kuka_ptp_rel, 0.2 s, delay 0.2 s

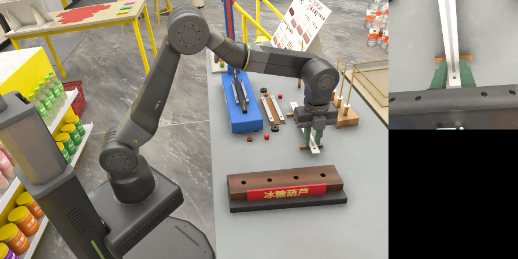R joints 39 46 63 0 71 -83, 485 -426 36, 0 0 -100, 69 -72 0, 21. Torso joints 328. Base. Camera -206 -726 664, 50 63 -60, 70 -70 -15

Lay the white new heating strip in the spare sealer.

PTP_REL {A1 -2.68, A2 -3.83, A3 1.66, A4 -0.08, A5 2.22, A6 2.22}
GRIP(0.0)
